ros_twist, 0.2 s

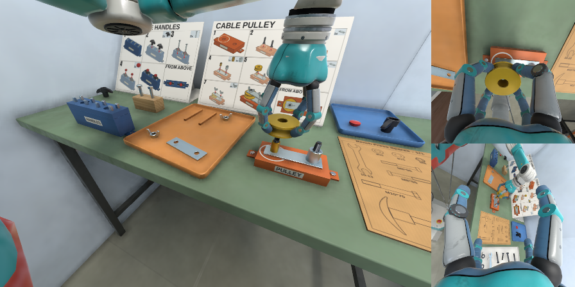R 297 -252 317, 24 88 -40, 97 -24 4, 126, tips 0 -73 123, 72 0 123, 0 72 123, -72 0 123. L 437 103 88, 1 0 -100, 87 -49 1, 47, tips 0 29 123, 29 0 123, 0 -31 123, -31 0 123. Base. Head 35 34. Camera 149 51 222, 68 48 -56, 57 -82 0

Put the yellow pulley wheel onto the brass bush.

right_twist: {linear: {x: 0.000, y: 0.000, z: 0.000}, angular: {x: 0.00, y: 0.00, z: 0.00}}
right_gripper: {position: 0.126}
right_thumb: {thumb_x: 0.000, thumb_y: 0.000, thumb_z: 0.000}
right_index: {index_x: 0.000, index_y: 0.000, index_z: 0.000}
right_middle: {middle_x: 0.000, middle_y: 0.000, middle_z: 0.000}
right_ring: {ring_x: 0.000, ring_y: 0.000, ring_z: 0.000}
left_twist: {linear: {x: 0.000, y: 0.004, z: -0.018}, angular: {x: 0.04, y: 0.03, z: 0.00}}
left_gripper: {position: 0.032}
left_thumb: {thumb_x: 0.000, thumb_y: 0.000, thumb_z: 0.000}
left_index: {index_x: 0.000, index_y: 0.000, index_z: 0.000}
left_middle: {middle_x: 0.000, middle_y: 0.000, middle_z: 0.000}
left_ring: {ring_x: 0.000, ring_y: 0.000, ring_z: 0.005}
cmd_vel: {linear: {x: 0.000, y: 0.000}, angular: {z: 0.00}}
head: {pan: 0.00, tilt: 0.00}
